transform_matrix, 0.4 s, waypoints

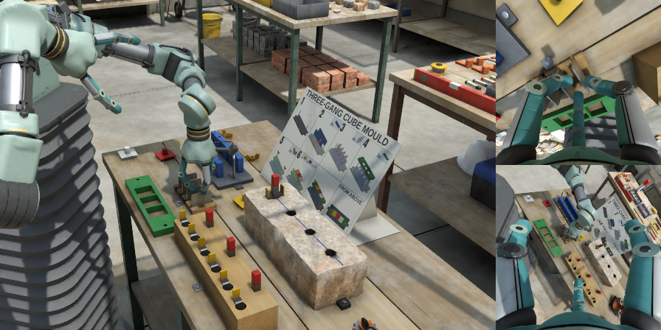R 359 -69 466, 19 79 -58, 97 -23 2, 142, tips 0 -82 147, 71 41 147, -71 41 147. L 459 166 70, 0 -1 -100, 65 -76 1, 22, tips 0 19 146, 16 -9 146, -17 -9 146. Base. Camera 881 -1011 831, -21 85 -49, 97 24 0
right matrix: 0.117 0.974 0.195 0.359 0.565 -0.226 0.794 -0.069 0.817 0.017 -0.577 0.466; gripper: 0.142; thumb: 0.000 -0.082 0.147; index: 0.071 0.041 0.147; middle: -0.071 0.041 0.147
left matrix: 0.757 0.653 0.002 0.459 0.653 -0.757 -0.009 0.166 -0.005 0.008 -1.000 0.070; gripper: 0.022; thumb: 0.000 0.019 0.146; index: 0.016 -0.009 0.146; middle: -0.017 -0.009 0.146
base: 0.000 0.000 0.000

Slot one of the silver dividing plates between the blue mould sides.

right matrix: 0.116 0.974 0.195 0.359 0.565 -0.226 0.794 -0.069 0.817 0.018 -0.577 0.466
left matrix: 0.758 0.653 0.003 0.460 0.653 -0.758 -0.009 0.165 -0.003 0.009 -1.000 0.058; index: 0.017 -0.009 0.146
